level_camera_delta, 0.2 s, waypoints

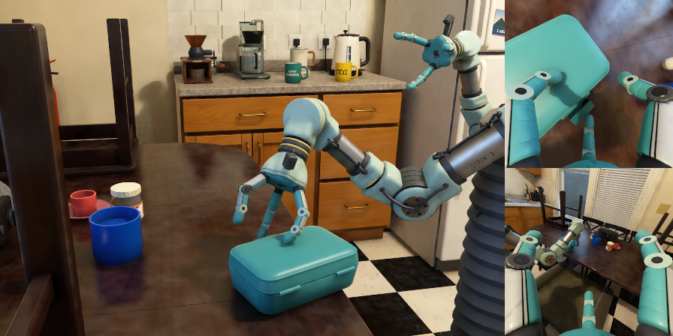R 438 105 1286, -77 7 -64, -58 34 74, 142, tips 0 -82 147, 71 41 147, -71 41 147. L 20 377 805, -37 78 -51, -79 -55 -27, 95, tips 0 56 147, 48 -25 146, -48 -28 146. Camera 464, 0 30 95, 100 0 0

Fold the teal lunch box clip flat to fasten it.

R500500500 L500503499503500501501t500499500i500497500m501500500
